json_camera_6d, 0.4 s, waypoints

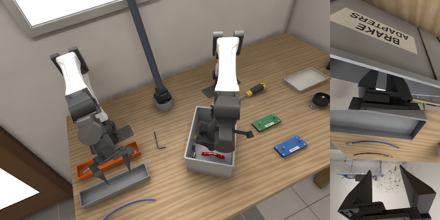R -153 210 672, 45 88 15, 78 -46 43, 75. L 179 139 781, -28 54 80, -12 80 -58, 20. Camera 744, -15 -66 -74
{"right": {"position": [-0.153, 0.210, 0.672], "rotation": [-0.443, 0.076, 0.893, 0.777, -0.463, 0.425], "gripper": 0.075}, "left": {"position": [0.179, 0.139, 0.781], "rotation": [0.953, 0.255, 0.160, -0.117, 0.803, -0.584], "gripper": 0.020}}

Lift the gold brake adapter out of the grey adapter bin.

{"right": {"position": [-0.153, 0.210, 0.672], "rotation": [-0.443, 0.076, 0.893, 0.777, -0.463, 0.425], "gripper": 0.075}, "left": {"position": [0.167, 0.108, 0.789], "rotation": [0.856, -0.176, 0.486, 0.397, 0.825, -0.402], "gripper": 0.012}}
